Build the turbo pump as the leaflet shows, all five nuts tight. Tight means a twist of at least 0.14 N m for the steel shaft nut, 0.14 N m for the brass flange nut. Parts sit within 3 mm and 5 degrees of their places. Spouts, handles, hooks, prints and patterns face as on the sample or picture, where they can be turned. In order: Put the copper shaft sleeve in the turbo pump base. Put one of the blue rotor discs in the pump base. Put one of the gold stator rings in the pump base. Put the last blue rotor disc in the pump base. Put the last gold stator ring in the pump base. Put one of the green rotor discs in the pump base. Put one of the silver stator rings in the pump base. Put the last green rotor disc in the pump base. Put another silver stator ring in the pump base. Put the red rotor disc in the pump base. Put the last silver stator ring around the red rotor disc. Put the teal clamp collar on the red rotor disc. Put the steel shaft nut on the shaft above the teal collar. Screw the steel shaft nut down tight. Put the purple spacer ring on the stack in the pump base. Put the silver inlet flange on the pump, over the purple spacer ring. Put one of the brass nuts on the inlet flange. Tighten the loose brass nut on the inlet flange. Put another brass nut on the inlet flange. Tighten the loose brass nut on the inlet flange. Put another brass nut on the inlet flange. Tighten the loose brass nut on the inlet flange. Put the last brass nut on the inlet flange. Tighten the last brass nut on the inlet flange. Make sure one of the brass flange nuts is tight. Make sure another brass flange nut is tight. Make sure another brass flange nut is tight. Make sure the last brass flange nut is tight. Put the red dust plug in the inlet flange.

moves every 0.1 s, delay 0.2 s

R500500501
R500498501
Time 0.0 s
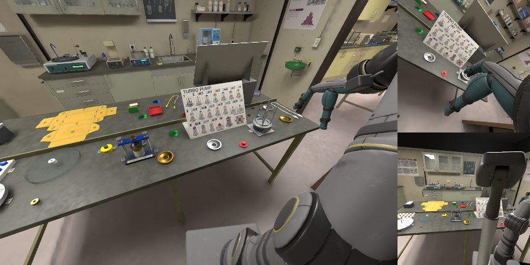C540 R578547330500600500490500600081t513490603i518589604m503590605e539547261 E495540

R500492501e500492500
R500484501e500484500
R501475501e501476501
R501468501e502473504
R501467501e503472504
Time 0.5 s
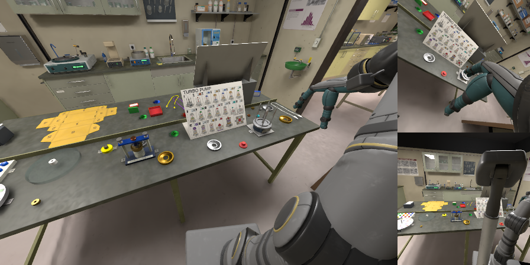C540 R578547330500600500490500600081t513490603i518589604m503590605e539547261 E495540

R500470501e501472502
R500473501e500473500
R500474501e499473499
R500472501e500473500
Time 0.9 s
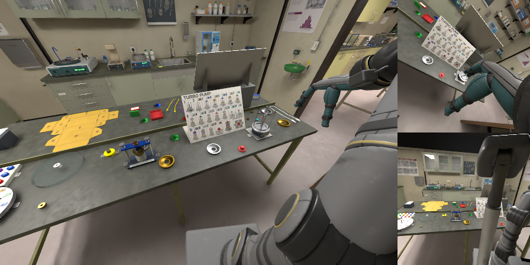C540 R578546330500600500490500600081t513490603i518589604m503590605e539547263 E495540

R501473501e500473500
R501473501e500473500
R501476501e499473498
R500480501e497473495
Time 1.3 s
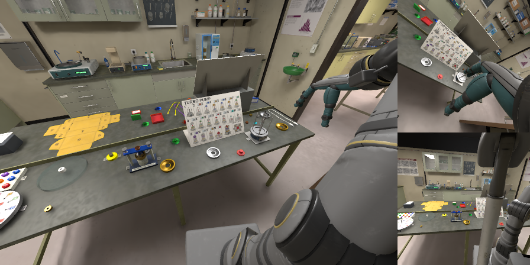C540 R578545330500600500490500600081t513490603i518589604m503590605e539547263 E495540

hold
hold
hold
hold
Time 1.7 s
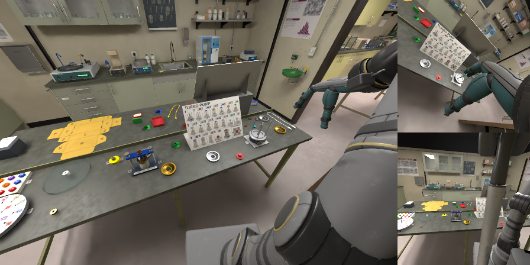C540 R578547330500600500490500600081t513490603i518589604m503590605e539547261 E495540

E506500
E525501
E556501
E591502
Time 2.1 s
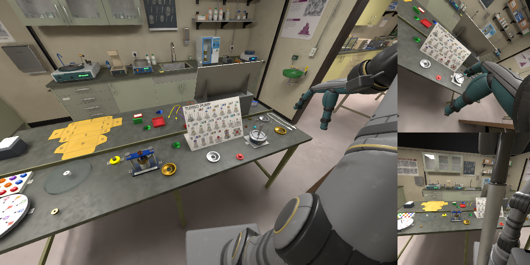C540 R579547330500600500491500600081t513490603i518589604m503590605e539547261 E495540

E622503
E643504
E653504
E650504
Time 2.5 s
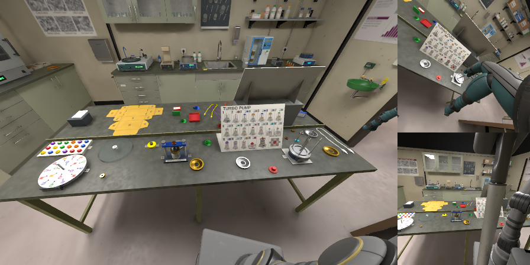C541 R609547297500600500527500596081t513490603i518589604m503590605e547547246 E516541

E634504
E607503
E571502
hold
